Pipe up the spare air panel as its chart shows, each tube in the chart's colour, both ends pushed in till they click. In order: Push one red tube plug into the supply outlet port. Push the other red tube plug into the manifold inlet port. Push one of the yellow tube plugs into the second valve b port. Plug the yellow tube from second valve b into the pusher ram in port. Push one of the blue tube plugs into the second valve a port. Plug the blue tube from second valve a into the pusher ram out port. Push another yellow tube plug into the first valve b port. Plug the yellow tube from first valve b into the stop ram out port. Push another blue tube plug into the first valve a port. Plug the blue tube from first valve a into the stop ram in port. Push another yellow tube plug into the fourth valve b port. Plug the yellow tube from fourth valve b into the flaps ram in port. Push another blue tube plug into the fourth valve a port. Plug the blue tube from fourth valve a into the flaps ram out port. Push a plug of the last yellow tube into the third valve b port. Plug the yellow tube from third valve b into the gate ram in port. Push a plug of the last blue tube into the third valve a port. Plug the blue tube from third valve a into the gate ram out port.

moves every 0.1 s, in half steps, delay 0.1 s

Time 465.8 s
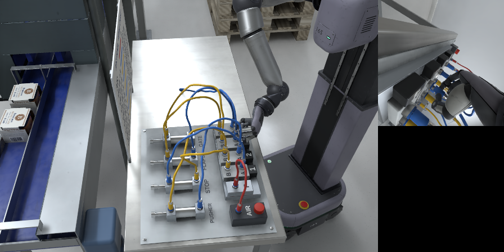C547 R532705433408538491512505401002t513528590i515548591m506538552r492536547e543631504

R501498498t500497500i500502500
R502492501t500496501i499503500
R502484501t500497501
R503478502t500498500i500502500
R503476502t501501500i500503500m500499503r500499503e497484510
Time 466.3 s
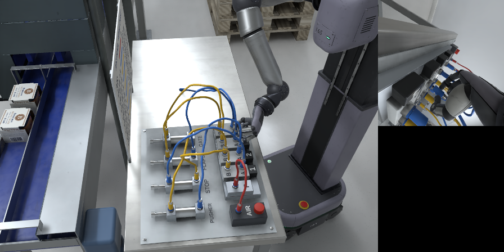C547 R532704433408538491512506401009t513523591i515552592m506538552r492536547e543629504

R503482502m500498506r500499504e495492509
Rt501501500m500498506r500499504
Rm500499506r500499505
Rm500500504r500499504
Rr500499504
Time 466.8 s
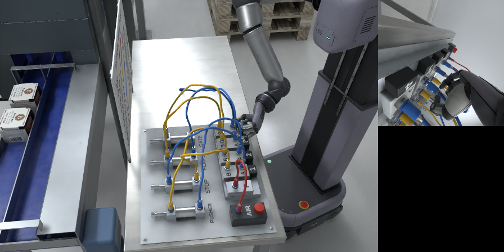C547 R532701433408538491512506401008t514524590i515555592m506536560r492534553e542628505

Rm500501502
Rt500505500i500495500r500500501
R501498503
Rt501504500i501495500
Ri501494500
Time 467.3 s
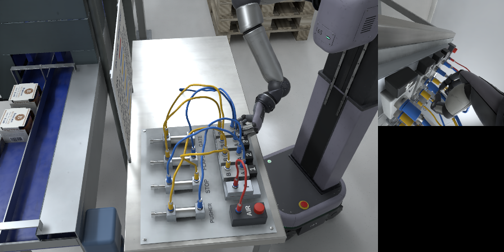C547 R532701433408538491512506401003t514528590i515550592m506537562r492534555e542628505

R500498500t501496500i501495500
Rt500497500i500499499
Rt500501499i500498498m500500499r500500499
Rt500505498i501496497m500500497r500500497
R503500499t500506497i501494496
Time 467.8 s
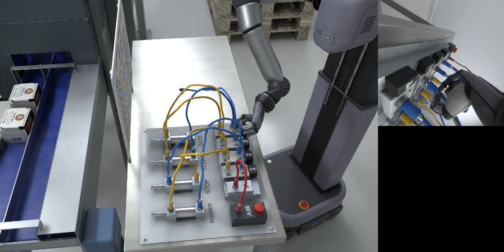C547 R532701433408538491512506401002t515528590i516547591m506537561r492534554e542628505

R504500498t500507497i501493496m500500497
R505502496t500505498i501494497m500500497r500500498
R504504498t500503500i500496499r500500498
R503508499i501496499m500500497r500500498
R502512501t501504499i501495498r500500498
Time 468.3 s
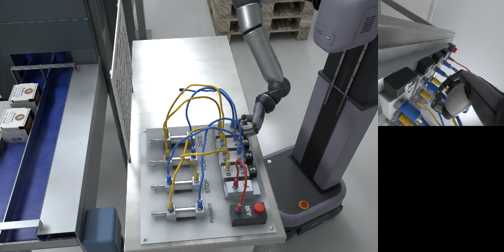C547 R532701433408538491512505401001t514528590i516546592m506537557r492534551e543628505

R501516503t501506498i501494497m500500498r500500498
R501520503503498499500t501507497i501493496m500500498r500501498
R500524504t502508497i502492496m500500498
R500524504i502491495m500500498r500501499
R500522504t502508497m500501498r500501499
